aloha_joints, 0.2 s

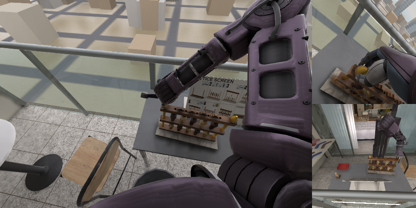R joints 118 32 -139 134 58 -72 137, 415 -140 280, -7 4 -100, 87 -49 -8, 18, tips 14 24 104, 21 53 104, 5 56 105, -8 34 52, -18 34 47. Torso joints 812. Base. Head -15 54. Camera 121 -20 723, 56 -15 -81, -25 -97 0
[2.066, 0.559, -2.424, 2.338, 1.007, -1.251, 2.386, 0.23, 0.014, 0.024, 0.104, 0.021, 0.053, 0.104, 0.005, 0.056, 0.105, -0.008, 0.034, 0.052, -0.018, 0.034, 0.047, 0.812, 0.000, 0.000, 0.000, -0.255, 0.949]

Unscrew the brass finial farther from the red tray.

[2.025, 0.782, -2.387, 2.380, 0.796, -1.078, 1.845, 0.04, 0.014, 0.044, 0.096, 0.018, 0.045, 0.102, 0.005, 0.044, 0.100, -0.008, 0.034, 0.051, -0.017, 0.034, 0.045, 0.813, 0.000, 0.000, 0.001, -0.254, 0.949]
